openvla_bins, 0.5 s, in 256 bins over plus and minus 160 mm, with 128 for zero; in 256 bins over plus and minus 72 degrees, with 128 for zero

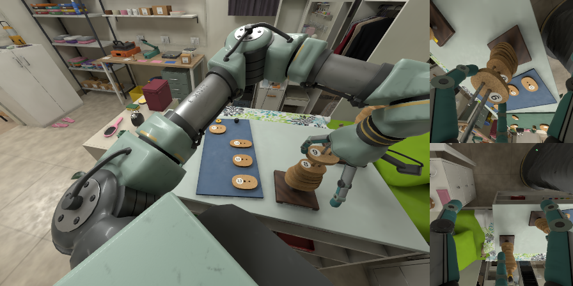R 569 84 69, 0 71 71, -73 -48 48, 142, tips 0 -82 147, 71 41 147, -71 41 147. L 308 52 402, 7 46 89, -21 87 -44, 130, tips 0 112 126, 47 -26 146, -47 -25 147. Base. Head 43 45. Camera 542, 0 -71 -71

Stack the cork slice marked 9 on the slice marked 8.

128 128 128 128 128 128 255 128 128 128 128 128 128 128 128 128 128 145 146 129 128 128 206 128 128 128 128 128 128 128 128 128 128 128 128 128 128
